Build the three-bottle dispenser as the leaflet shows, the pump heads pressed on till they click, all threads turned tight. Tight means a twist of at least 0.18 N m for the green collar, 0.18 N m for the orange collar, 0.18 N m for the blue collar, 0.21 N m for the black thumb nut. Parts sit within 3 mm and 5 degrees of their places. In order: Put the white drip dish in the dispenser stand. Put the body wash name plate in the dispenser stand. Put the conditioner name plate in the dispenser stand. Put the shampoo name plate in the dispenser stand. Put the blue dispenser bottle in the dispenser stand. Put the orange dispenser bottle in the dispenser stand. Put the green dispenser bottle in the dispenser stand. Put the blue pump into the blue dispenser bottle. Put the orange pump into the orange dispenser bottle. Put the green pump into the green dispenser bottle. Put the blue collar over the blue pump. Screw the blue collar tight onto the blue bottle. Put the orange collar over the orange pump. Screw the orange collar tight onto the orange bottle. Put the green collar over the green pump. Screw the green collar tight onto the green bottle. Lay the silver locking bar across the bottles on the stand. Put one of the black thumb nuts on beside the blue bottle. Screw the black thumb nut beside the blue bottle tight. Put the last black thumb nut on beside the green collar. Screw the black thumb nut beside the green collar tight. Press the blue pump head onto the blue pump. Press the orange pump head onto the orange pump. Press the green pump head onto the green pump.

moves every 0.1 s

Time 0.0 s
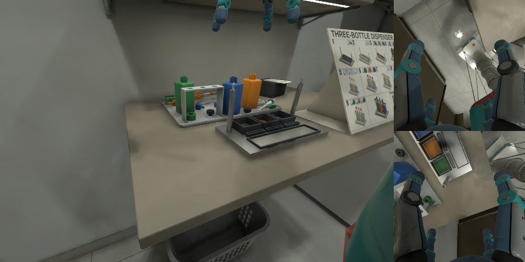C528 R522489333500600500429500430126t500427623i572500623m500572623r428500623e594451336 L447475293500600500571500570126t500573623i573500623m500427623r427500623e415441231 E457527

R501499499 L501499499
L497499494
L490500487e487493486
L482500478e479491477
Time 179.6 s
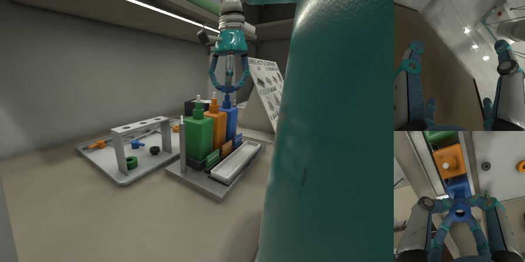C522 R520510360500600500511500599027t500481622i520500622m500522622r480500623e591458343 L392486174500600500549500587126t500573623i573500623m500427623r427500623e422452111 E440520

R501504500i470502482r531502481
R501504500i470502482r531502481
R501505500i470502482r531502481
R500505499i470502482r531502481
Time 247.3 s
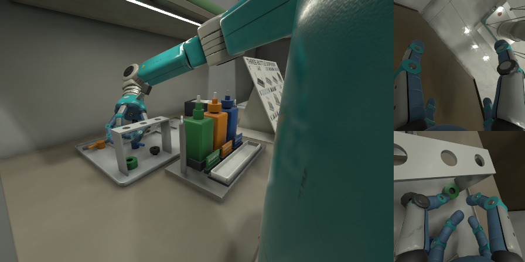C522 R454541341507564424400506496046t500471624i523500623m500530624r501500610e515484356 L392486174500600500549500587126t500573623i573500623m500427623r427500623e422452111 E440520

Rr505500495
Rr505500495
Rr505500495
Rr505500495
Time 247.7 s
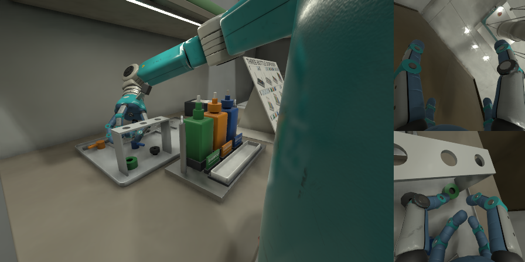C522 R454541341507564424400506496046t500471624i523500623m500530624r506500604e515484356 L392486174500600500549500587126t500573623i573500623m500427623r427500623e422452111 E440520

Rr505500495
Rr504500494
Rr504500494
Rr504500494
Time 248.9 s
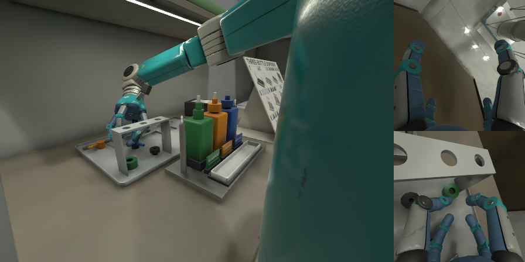C522 R454541341507564424400506496035t500476623i523500623m500524623r477500623e515484356 L392486174500600500549500587126t500573623i573500623m500427623r427500623e422452111 E440520

Rr508500497
Rm500505500r509500497
Rr509500496
Rr508500496
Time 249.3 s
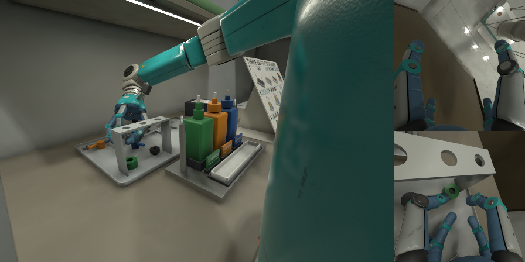C522 R454541341507564424400506496045t500470623i523500623m500529623r486500621e515484356 L392486174500600500549500587126t500573623i573500623m500427623r427500623e422452111 E440520

Rr508500496
Rr508500495
Rr508500495
Rr508500495
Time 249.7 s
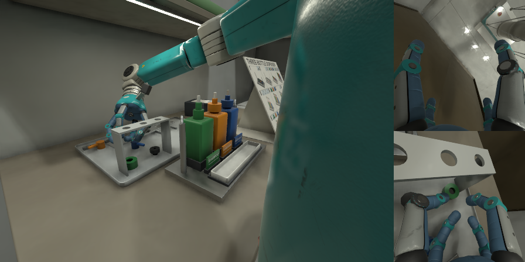C522 R454541341507564424400506496046t500470623i523500623m500529623r495500615e515484356 L392486174500600500549500587126t500573623i573500623m500427623r427500623e422452111 E440520

Rr507500495
Rr507500494
Rr507500494
Rr507500494
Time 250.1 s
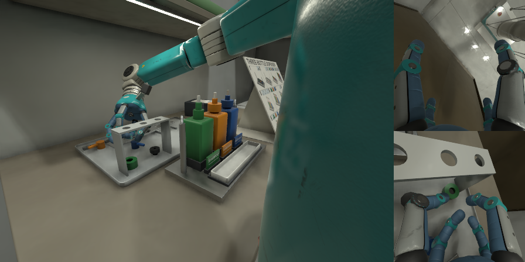C522 R454541341507564424400506496046t500470623i523500623m500529623r503500609e515484356 L392486174500600500549500587126t500573623i573500623m500427623r427500623e422452111 E440520

Rr505500498
Rr506500493
Rr506500493
Rr506500493
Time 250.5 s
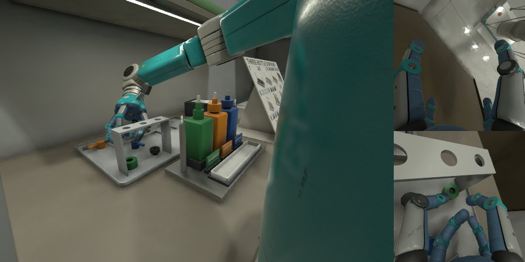C522 R454541341507564424400506496046t500470623i523500623m500529623r510500603e515484356 L392486174500600500549500587126t500573623i573500623m500427623r427500623e422452111 E440520

Rr505500493
Rr505500493
Rr505500493
Rr504500493
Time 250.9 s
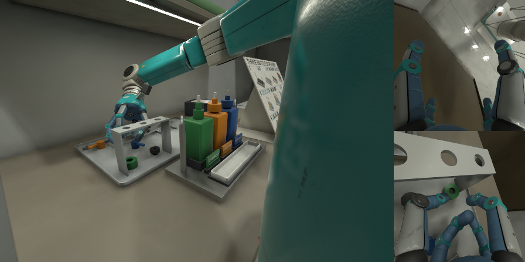C522 R454541341507564424400506496046t500470623i523500623m500529623r516500595e515484356 L392486174500600500549500587126t500573623i573500623m500427623r427500623e422452111 E440520

Rr503500494
hold
Rr501500496
Rr500500497
Rr500500497
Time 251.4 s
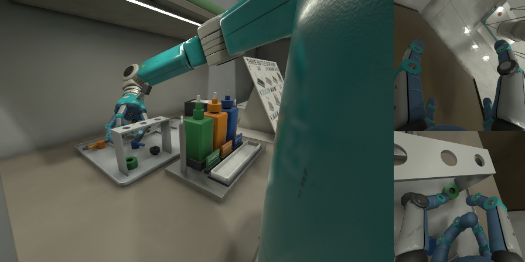C522 R454541341507564424400506496046t500470623i523500623m500529623r519500587e515484356 L392486174500600500549500587126t500573623i573500623m500427623r427500623e422452111 E440520

R501499499r500500497
R502500498r500500497
R503501496
R503501495r499500497
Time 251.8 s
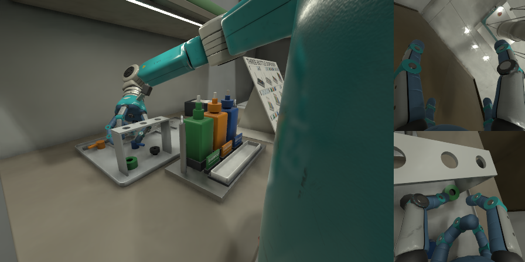C522 R455542340507564424400506496046t500470623i523500623m500529623r518500584e516484356 L392486174500600500549500587126t500573623i573500623m500427623r427500623e422452111 E440520

R503502495
R502503496r499500497
R502503497r499500497
R503502496500499500500r500500497
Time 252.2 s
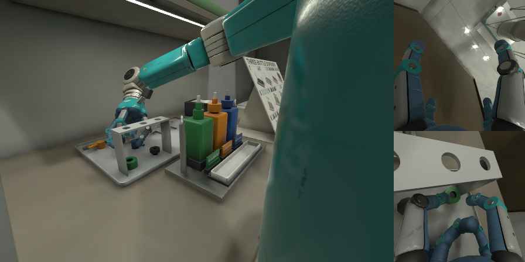C522 R456543339507564424400506496046t500470623i523500623m500529623r517500581e517484356 L392486174500600500549500587126t500573623i573500623m500427623r427500623e422452111 E440520

R503502496r500500498
R502503496
R502503496
R503503496
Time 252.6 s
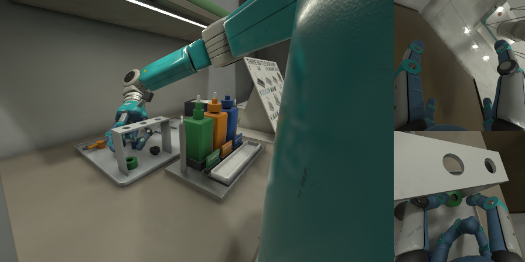C522 R457545337508564424400506495046t500470623i523500623m500529623r517500579e518485357 L392486174500600500549500587126t500573623i573500623m500427623r427500623e422452111 E440520

R503503497
R503503497
R502503496
R502503496
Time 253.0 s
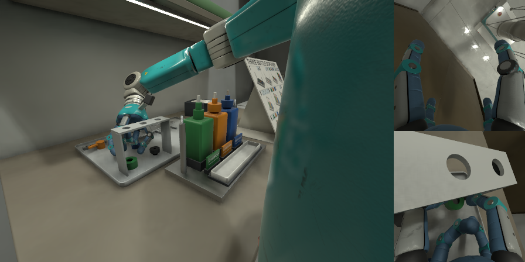C522 R457547336508564424400506495046t500470623i523500623m500529623r517500579e518485357 L392486174500600500549500587126t500573623i573500623m500427623r427500623e422452111 E440520

R503503496
R503503496
R502503496
R502503496
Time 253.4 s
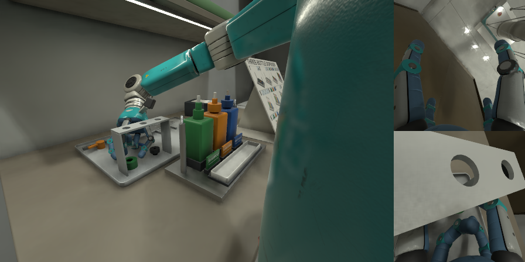C522 R458549334508564424400506495046t500470623i523500623m500529623r517500579e519486357 L392486174500600500549500587126t500573623i573500623m500427623r427500623e422452111 E440520

R503503497
R503503497
R502503496
R502503496
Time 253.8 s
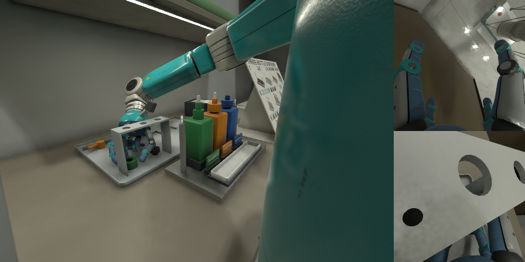C522 R459551333508564424400506495046t500470623i523500623m500529623r517500579e520486357 L392486174500600500549500587126t500573623i573500623m500427623r427500623e422452111 E440520

R503503496
R503502497
hold
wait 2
Rt500505502m500496501
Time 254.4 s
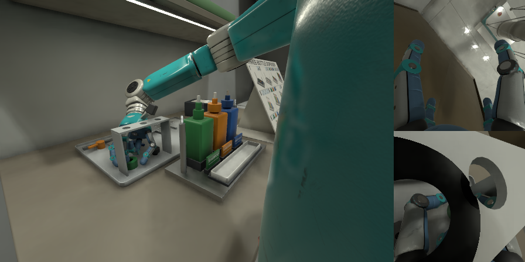C522 R460552332508564424400506495046t500470623i523500623m500529623r517500579e521487357 L392486174500600500549500587126t500573623i573500623m500427623r427500623e422452111 E440520

Rt500506502
Rt500506502
Rt500507501m500496501
Rt500508500m500496501
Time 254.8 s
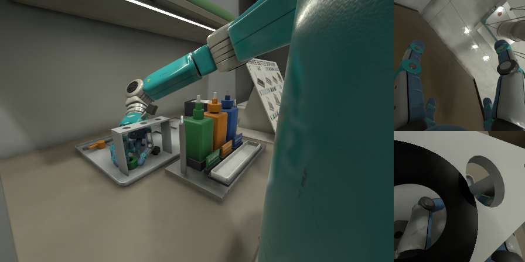C522 R460552332508564424400506495036t500477626i523500623m500526624r517500579e521487357 L392486174500600500549500587126t500573623i573500623m500427623r427500623e422452111 E440520

Rt500510499m500496501
Rt500511497m500496501
Rt500511497
Rt500512496m500495500
